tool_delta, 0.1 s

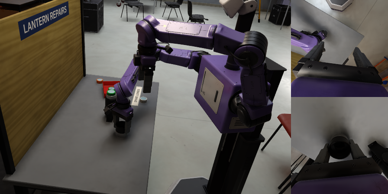R -55 742 1000, 0 100 0, -80 0 60, 62. L 30 430 873, 0 100 1, 20 1 -98, 94. Base. Camera 782, 4 49 87, 100 -8 0

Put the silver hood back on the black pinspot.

R499500493500500500490 L500500500 B500500500
